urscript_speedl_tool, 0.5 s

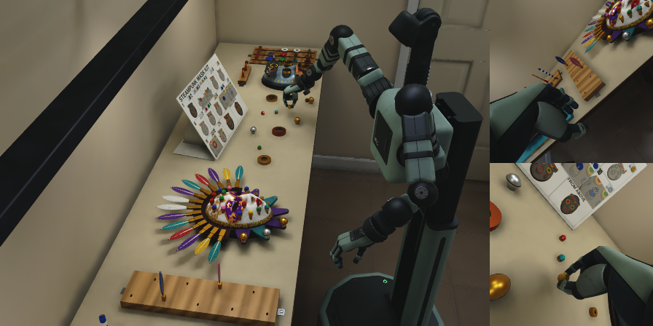R 186 1201 2077, -1 100 1, -91 -1 40, 3, tips 13 29 105, 13 53 105, 5 37 55, -8 34 50. L 251 1009 953, 0 100 -1, 100 0 -7, 27, tips 13 -20 104, 18 -58 105, 3 -59 105, -10 -59 102. Base. Camera 1249, -1 59 81, 100 1 0

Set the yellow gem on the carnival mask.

speedl(in_tool([0.256, -0.043, -0.033, -0.01, 0.00, -0.09]), a=5) # right
rq_move(255) # right
set_thumb([0.000, 0.000, 0.000]) # right
set_index([0.000, 0.000, 0.000]) # right
set_middle([0.000, 0.001, -0.002]) # right
set_ring([0.000, 0.001, -0.002]) # right
speedl(in_tool([0.000, 0.000, 0.000, 0.00, 0.00, 0.00]), a=5) # left
rq_move(172) # left
set_thumb([0.000, 0.000, 0.000]) # left
set_index([0.000, 0.000, 0.000]) # left
set_middle([0.000, 0.000, 0.000]) # left
set_ring([0.000, 0.000, 0.000]) # left
set_base([0.000, 0.000, 0.000])
